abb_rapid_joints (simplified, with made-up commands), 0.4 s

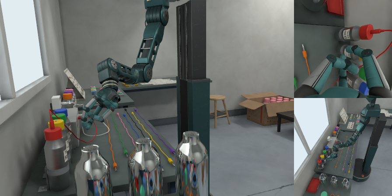R joints -45 29 80 24 -82 64, 494 426 187, 63 29 -73, 73 -55 41, 27, tips 0 29 107, 15 9 152, -16 9 152. Torso joints 763. Base. Camera 497 1277 447, -25 -95 -20, -96 26 -5
MoveAbsJ [-45.0,28.5,79.8,23.7,-82.2,63.9], v10, fine, tool0;
g_MoveTo 27.0;
Set_thumb [0.0,29.5,106.6];
Set_index [15.3,8.8,152.1];
Set_middle [-15.8,9.1,152.4];
Set_torso [763.4];
Set_base [0.0,0.0,0.0];

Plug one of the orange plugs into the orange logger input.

MoveAbsJ [-38.7,22.4,80.2,43.5,-73.5,84.4], v200, fine, tool0;
g_MoveTo 26.9;
Set_thumb [0.0,29.4,106.1];
Set_index [15.1,8.9,152.2];
Set_middle [-15.8,9.1,152.1];
